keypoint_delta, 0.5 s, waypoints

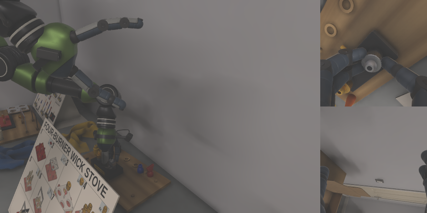R -61 92 422, 97 24 10, 24 -97 3, 126, tips 0 -75 146, 12 74 147, -12 74 147. L -171 498 713, 3 98 18, -15 19 -97, 20, tips 0 19 145, 12 -18 145, -12 -19 146. Base. Camera 562, 0 37 93, 100 0 0

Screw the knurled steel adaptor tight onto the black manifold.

R500500500500500500500500500t500500500i500500500m500500500 L479499522515497498552504425t500488496i500506498m500507498 B500500500
